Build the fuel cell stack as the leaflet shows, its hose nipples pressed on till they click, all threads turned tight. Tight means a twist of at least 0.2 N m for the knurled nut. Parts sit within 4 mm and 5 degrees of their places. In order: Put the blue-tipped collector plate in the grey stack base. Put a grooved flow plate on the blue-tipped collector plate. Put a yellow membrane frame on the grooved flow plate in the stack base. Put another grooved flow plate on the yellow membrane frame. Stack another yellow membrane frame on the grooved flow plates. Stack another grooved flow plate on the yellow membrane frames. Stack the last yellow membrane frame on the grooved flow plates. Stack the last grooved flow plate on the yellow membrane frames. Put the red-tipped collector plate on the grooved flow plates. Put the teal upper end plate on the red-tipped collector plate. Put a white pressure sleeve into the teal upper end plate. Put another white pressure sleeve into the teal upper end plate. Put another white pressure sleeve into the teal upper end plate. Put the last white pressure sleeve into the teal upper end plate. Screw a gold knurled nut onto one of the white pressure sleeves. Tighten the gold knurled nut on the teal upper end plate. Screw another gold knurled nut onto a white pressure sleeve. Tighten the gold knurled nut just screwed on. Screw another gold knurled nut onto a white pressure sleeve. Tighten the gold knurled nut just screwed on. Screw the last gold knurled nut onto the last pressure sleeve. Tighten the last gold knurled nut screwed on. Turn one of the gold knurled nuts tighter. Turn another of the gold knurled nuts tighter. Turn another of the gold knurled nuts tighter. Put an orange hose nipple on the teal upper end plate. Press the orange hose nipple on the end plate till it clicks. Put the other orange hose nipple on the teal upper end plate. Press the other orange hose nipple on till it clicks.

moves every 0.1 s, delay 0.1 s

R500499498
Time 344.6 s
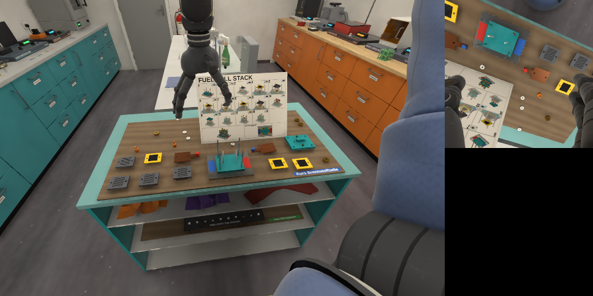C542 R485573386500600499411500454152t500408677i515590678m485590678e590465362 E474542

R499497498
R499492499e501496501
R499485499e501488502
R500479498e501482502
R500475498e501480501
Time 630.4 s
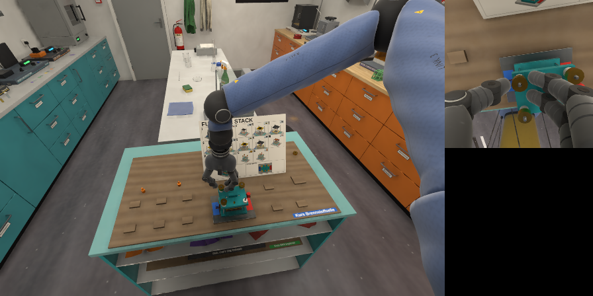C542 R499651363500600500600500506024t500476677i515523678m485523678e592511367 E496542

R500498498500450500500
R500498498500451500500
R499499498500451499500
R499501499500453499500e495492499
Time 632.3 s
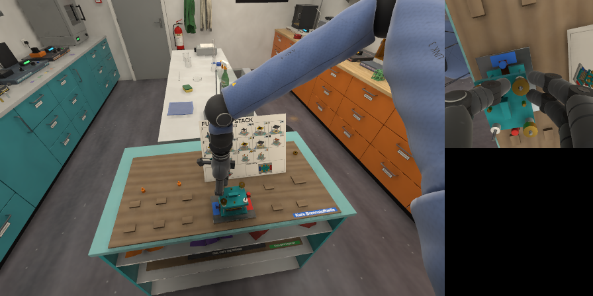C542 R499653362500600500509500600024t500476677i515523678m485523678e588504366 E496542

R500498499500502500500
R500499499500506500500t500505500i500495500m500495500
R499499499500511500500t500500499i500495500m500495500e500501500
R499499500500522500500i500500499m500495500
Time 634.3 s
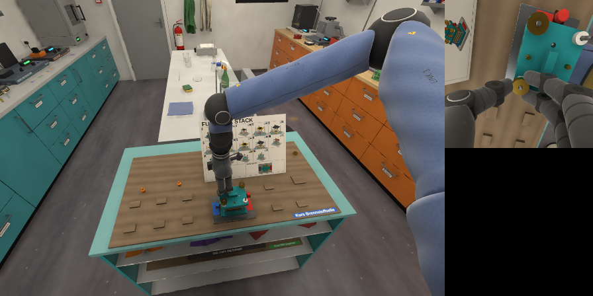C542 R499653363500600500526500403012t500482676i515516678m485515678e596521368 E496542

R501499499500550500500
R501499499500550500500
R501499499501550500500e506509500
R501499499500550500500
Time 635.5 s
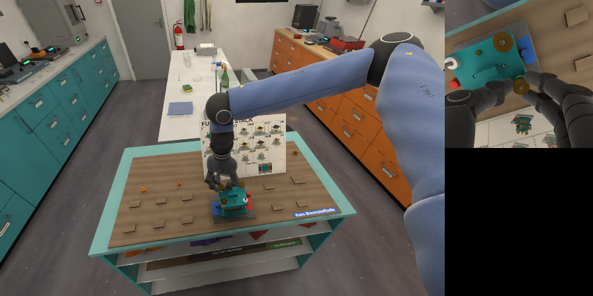C542 R500653363500600500406500533012t500482676i515516678m485515678e601533369 E496542

R499499498500549500500
R499499498500547500500
R499499499500532500500
R499499499500514500500
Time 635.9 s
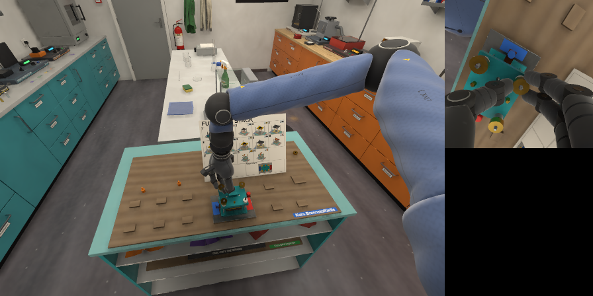C542 R500653362500600500447500585012t500482676i515516678m485515678e602536369 E496542

hold
hold
Rt500512495i500490496m500490496
Rt500505498i500496498m500496498e501494500
Rt500499500i500501500m500501500e499487499
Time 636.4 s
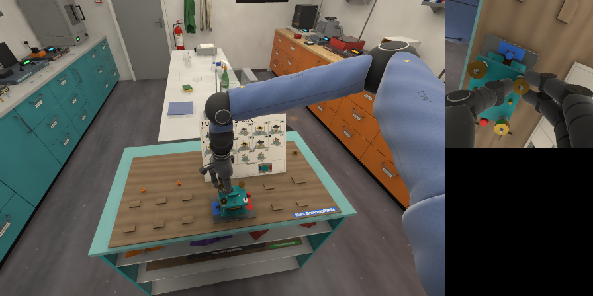C542 R500653362500600500452500588012t500482676i515516678m485515678e602537369 E496542

Rt500498500i500502500m500502500
Rt500498500i500503500m500503500
Rt500497500i500504500m500504500
R499499499t500497500
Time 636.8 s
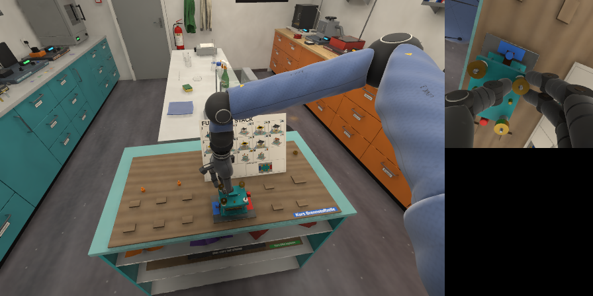C542 R500652362500600500452500588017t500479676i515519678m485518678e601533369 E496542

Rt500499500
R499498499
R499497499500494500500m500502500
R499496499500487500500t500499500
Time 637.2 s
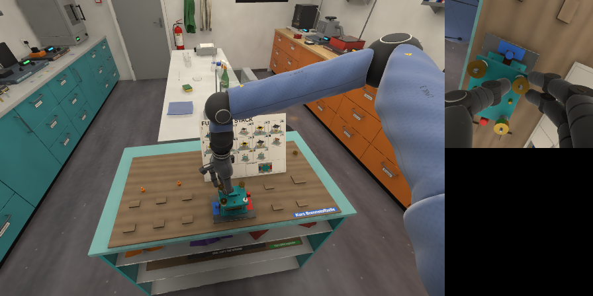C542 R500652362500600500452500588022t500477676i515522678m485521678e601533369 E496542

R499495499501474500500t500499500
R499494499501460500500e501491499
R499494499500453499500e500488499
R499496500500451499500e499490499
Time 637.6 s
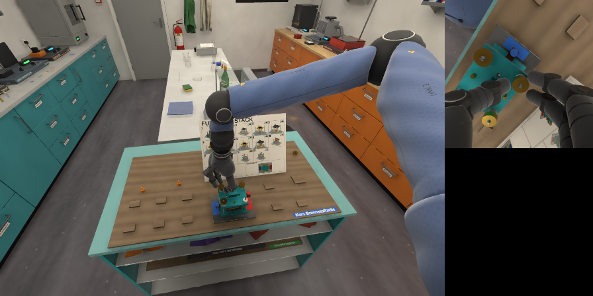C542 R500651362500600500424500565024t500476676i515522678m485522678e601531369 E496542

R500498499500451499500e500492498
R499497500500451500500
R499499499500451499500
R499498500500451499500e498493500
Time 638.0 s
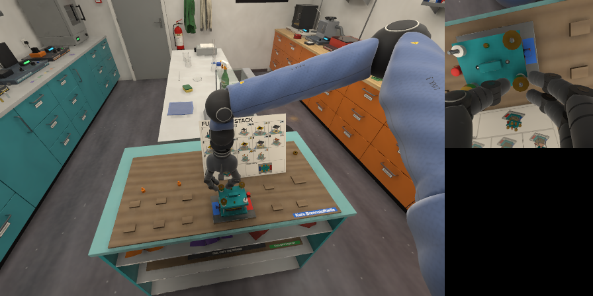C542 R500650362500600500400500499024t500476676i515522678m485522678e600527368 E496542

R498498500500451499500
R498499500500451500500e499490498
R499500499500451500500
R499498499500450499500
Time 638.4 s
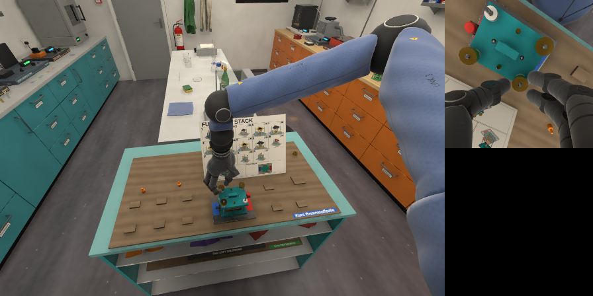C542 R500651363500600500426500433024t500476676i515522678m485522678e599523368 E496542

R498498499500450499500e497493500
R498499499500451500500
R498499499500451500500e498492499
R499499499500451500500
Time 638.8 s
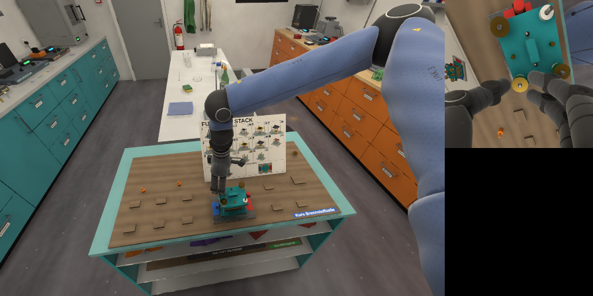C542 R499651363500600500489500401024t500476676i515522678m485522678e597520368 E496542

R498499499501451500500e496490498
R499499498501451499500
R498498498500451499500
R498498499500451499500e497491499
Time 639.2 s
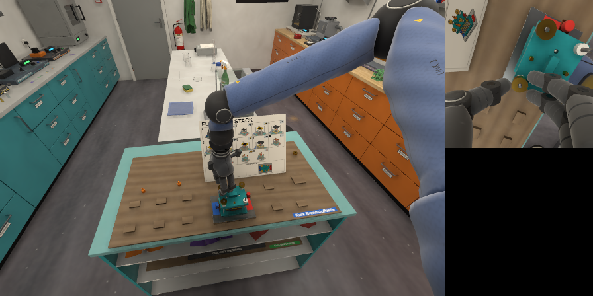C542 R499651363500600500557500418024t500476676i515522678m485522678e595515367 E496542

R499499499500451500500
R499499498500451500500e497490498
R499499498500451500500
R499498498500450499500
